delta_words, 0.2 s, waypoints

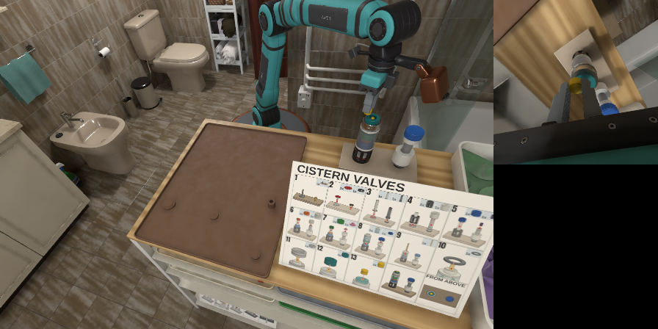R 299 496 632, -1 100 0, 66 1 75, 18. Base. Camera 737, -8 74 66, 99 11 0

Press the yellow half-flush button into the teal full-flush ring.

R right 20 down 7 near 1 tipaway 0 close 8 B500500500
